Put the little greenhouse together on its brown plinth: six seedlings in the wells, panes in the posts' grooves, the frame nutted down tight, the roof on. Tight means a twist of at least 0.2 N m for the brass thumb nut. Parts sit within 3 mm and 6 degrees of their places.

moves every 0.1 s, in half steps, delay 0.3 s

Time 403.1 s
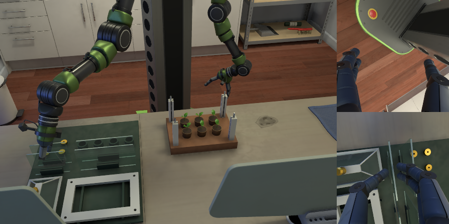C539 R386693435464593512495485599015t500483646i512516647m488515647e445626522 L566770633469594514414466538126t500575645i512426647m488426647e561648636

hold
Rt500505500i500496500m500495500
Rt500506500i500495500m500494500
Rt500506500i500495500m500494500
Rt500506500i500495500m500494500
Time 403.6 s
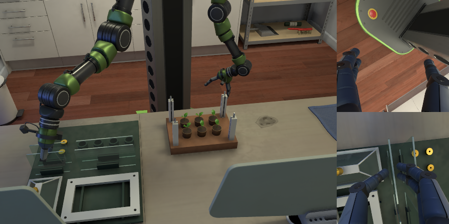C539 R386694435464593512495486599014t500484646i512515647m488515647e445626522 L566770633469594514414466538126t500575645i512426647m488426647e561648636

Rt500506500i500495500m500494500
Rt500505500i500495500
Rt500501499i500495500m500498499
Rt500506497i500496498m500494497
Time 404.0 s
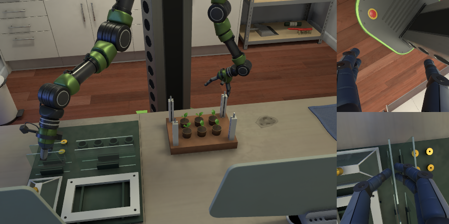C539 R386694435464593512495486599001t500491646i512509647m488509648e445626522 L566770633469594514414466538126t500575645i512426647m488426647e561648636

Rt500512494i500492496m500489495
Rt500517491i500490494m500487494
Rt500516492
Rm500487494
Ri500489495
hold
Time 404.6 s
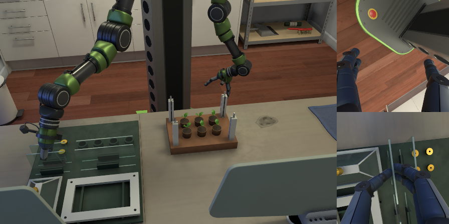C539 R386695435464593512495486599000t500493645i512508646m488507647e445626522 L566770633469594514414466538126t500575645i512426647m488426647e561648636

hold
R500474502
R500450502
R500418502
R503396503
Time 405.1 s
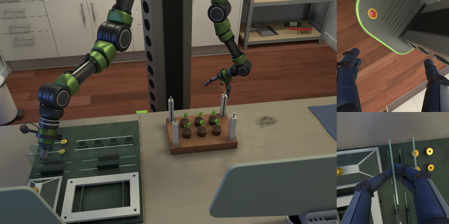C539 R386694435464593512495486599000t500493645i512508646m488507647e445626522 L566770633469594514414466538126t500575645i512426647m488426647e561648636

R512378507500496500500
R526372514500490500500
R551382525500478500500
R579400536500468500500
